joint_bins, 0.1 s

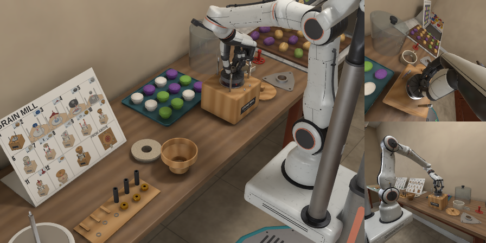R joints 6 1 114 -63 80 79, 507 -173 194, -2 1 -100, -2 -100 -1, 24, tips 21 44 177, 33 90 178, 9 89 178, -14 58 86, -31 58 77. Torso joints 456. Base. Camera -419 1211 1275, 50 -59 -63, -76 -65 1

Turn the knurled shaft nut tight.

135 117 138 140 99 104 40 129 131 128 128 126 128 128 126 128 128 128 131 128 128 130 128 128 128 128
